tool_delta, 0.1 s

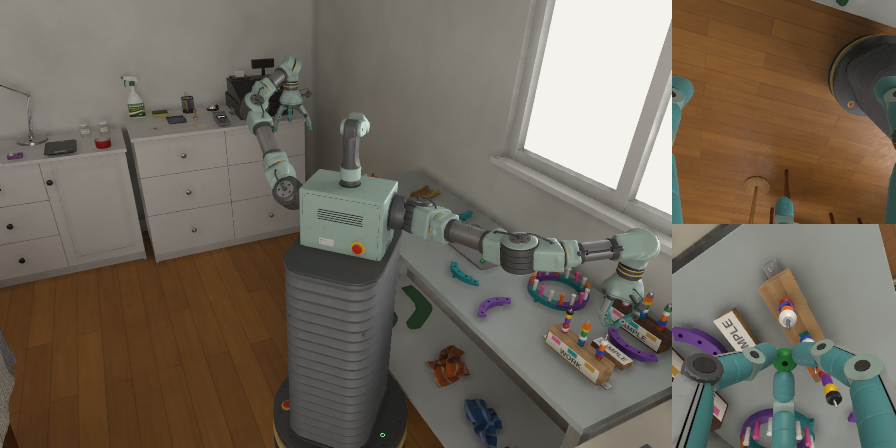R 753 856 1028, -1 100 0, -82 -1 57, 15, tips 0 -15 147, 14 8 146, -14 8 146. L -173 645 1998, 0 100 0, 94 0 -34, 142, tips 0 82 147, 71 -41 147, -71 -41 147. Base. Camera 1044, 1 49 87, 100 -2 0

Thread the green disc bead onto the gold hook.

R514493507500501501485t500503499i496498498m503498498 L500500500 B500500500
